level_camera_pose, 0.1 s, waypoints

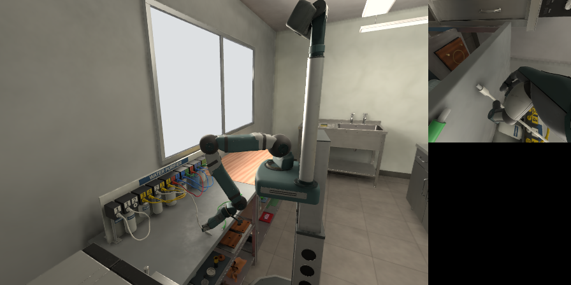R -70 722 960, -56 66 51, -67 0 -74, 15, tips 17 26 106, 17 69 108, 6 44 74. Base. Camera 768, -1 25 97, 100 4 0
R483681490444566551433500426015t500500500i500500500m500500500 B500500500

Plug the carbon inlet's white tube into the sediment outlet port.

R481685490445566551432500426010t500502500i500497500
